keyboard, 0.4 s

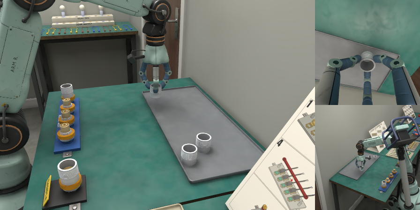R -7 361 835, -1 100 0, -4 0 100, 34, tips 0 -25 146, 20 12 146, -22 12 146. Base. Camera 444, 0 46 89, 100 0 0

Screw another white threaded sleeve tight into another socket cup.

> a77 r31 s18 q30 x14
